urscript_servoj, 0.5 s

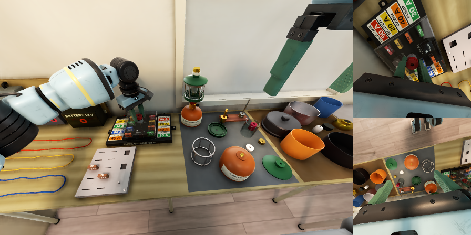R joints 9 135 60 110 -41 98 -124, 365 -231 363, 0 0 -100, 0 100 0, 110. L joints 120 21 -85 70 89 -94 95, 617 131 93, -1 -1 -100, -73 69 0, 28. Torso joints 366. Base. Camera 211 -7 452, 73 -6 -68, -8 -100 0
servoj([0.1485, 2.3576, 1.0450, 1.9216, -0.7119, 1.7055, -2.1709]) # right
rq_move(0) # right
servoj([2.0952, 0.3627, -1.4896, 1.2136, 1.5512, -1.6469, 1.6622]) # left
rq_move(189) # left
set_torso([0.366])
set_base([0.000, 0.000, 0.0000])

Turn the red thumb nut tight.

servoj([0.1545, 2.3598, 1.0484, 1.9152, -0.7077, 1.7122, -2.1714]) # right
servoj([2.1029, 0.3699, -1.4878, 1.2255, 1.5536, -1.6438, 0.5828]) # left
rq_move(254) # left
set_torso([0.363])
set_base([0.000, 0.000, -0.0003])
